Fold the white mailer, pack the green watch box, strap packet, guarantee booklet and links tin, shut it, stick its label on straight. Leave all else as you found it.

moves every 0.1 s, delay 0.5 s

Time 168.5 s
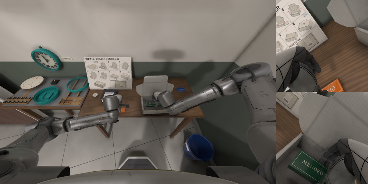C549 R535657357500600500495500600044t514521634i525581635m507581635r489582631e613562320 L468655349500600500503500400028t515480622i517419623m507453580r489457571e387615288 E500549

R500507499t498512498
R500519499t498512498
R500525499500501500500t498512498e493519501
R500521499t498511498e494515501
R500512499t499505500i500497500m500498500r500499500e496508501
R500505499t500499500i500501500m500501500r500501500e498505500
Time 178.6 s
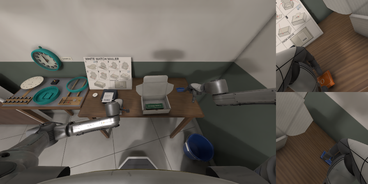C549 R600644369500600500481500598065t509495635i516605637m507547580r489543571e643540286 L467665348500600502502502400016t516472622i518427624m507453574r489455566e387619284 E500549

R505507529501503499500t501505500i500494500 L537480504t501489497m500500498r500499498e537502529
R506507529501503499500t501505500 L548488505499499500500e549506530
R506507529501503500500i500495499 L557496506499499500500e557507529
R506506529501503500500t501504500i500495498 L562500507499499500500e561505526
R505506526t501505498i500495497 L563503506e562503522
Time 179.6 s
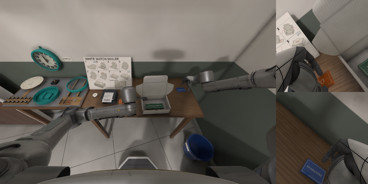C549 R607653399499600500490500600049t511505634i517594635m507547580r489543572e629547307 L495642352500600500505500400016t516472622i517427624m507452569r489454561e414616306 E500549

Rt500507499i500495500m500500497r500500497 L546519504e543496499
Rt500509499i500492499m500500496r500500497 L536521504e534499496
Rt500496499i500505500m500500501r500500501 L522519503t501489497i502512495m500499499r500500499e522500495
Rm500500503 L511514502t501489497e513501496
L503507500t501489497e505501498
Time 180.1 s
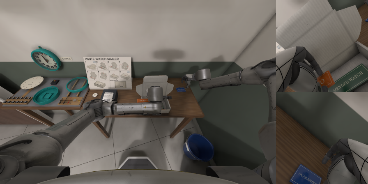C549 R608655407500600500492500600039t512512633i517587632m507547579r489543571e622549313 L528645355499600500505500400016t516472622i517427624m507452569r489454561e444612315 E500549

L500502499t501489497
Lt501489497
Lt501489497
Lt501489497
Lt501489497
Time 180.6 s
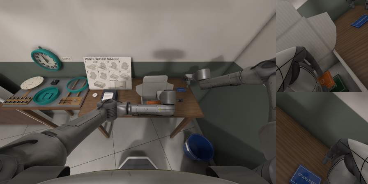C549 R608655407500600500492500600040t513512631i517590632m507547579r489543571e622550313 L546655357499600500505500400016t516472622i518428624m507451568r489454560e460611313 E500549

R500499498 Lt501489497
R500499497 L499499499t501489497
Lt501489497
R499499498 Lt501489497
Lt501489497
Lt501489497
L499506499t501489497
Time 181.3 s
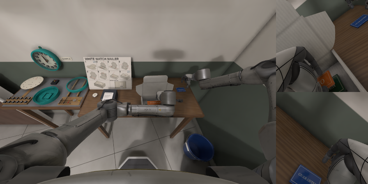C549 R608655407500600500492500600042t512511631i517591632m507547580r489543571e623549312 L546655357500600500505500400017t516472622i518428624m507451568r489454560e459611313 E500549

L499518499500499500500t501489497
L499524499t501489497
L500521499t501489497
L499513499t500494499i501506498
Lt500499500i500501500
L498495499t500501500i500499500
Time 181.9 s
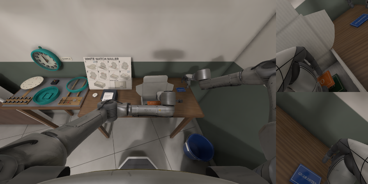C549 R608655407500600500492500600042t512511631i517591632m507547580r489543571e623550312 L546657357500600500505500400017t516472622i518428624m507451568r489454560e459612313 E500549

L498489499
L496480499t500502500i500498500e497492508
L492472498t499503500i499496500m500501504r500501503
L485466497500501500500m500502507r500501506
L475466495500502500500m500502508r500501507
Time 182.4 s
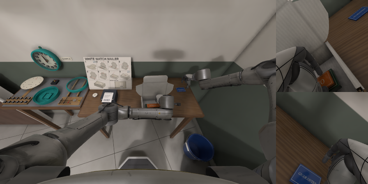C549 R608655407500600500492500600042t512511631i517591632m507547580r489543571e623550312 L546665357500600500506500400017t516472623i518428624m507451568r489454560e460615310 E500549

L463471494500503500500i500499500m500501507r500501506e466496508
L453479494500503500500m500500505r500501505e455499505
L445487493500503500500m500500504r500502504e447501500
L439493493499504501500r500501503e441501496
L437495493499504501500e438499492
